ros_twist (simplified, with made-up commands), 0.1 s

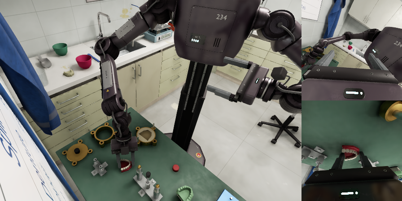R 534 -181 902, 35 23 -91, -54 84 0, 49. L 343 78 1339, -29 -95 -7, -87 23 44, 110. Camera 860 34 1631, -70 -25 -67, -37 93 4

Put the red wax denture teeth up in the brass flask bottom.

right_twist: {linear: {x: 0.000, y: 0.000, z: 0.000}, angular: {x: 0.00, y: 0.03, z: 0.00}}
right_gripper: {position: 0.046}
left_twist: {linear: {x: 0.000, y: 0.000, z: 0.000}, angular: {x: 0.00, y: 0.00, z: 0.00}}
left_gripper: {position: 0.110}
